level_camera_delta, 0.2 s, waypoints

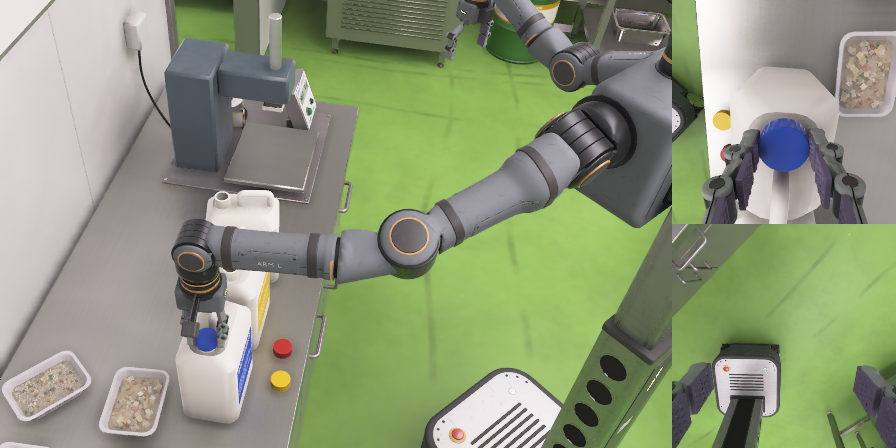R 386 926 1598, 0 100 0, 77 0 64, 106. L -163 1034 769, 0 100 0, -100 0 5, 39. Camera 1269, 4 70 72, 100 -6 0

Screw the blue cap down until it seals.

R500500500500500500501 L501501500500601500496
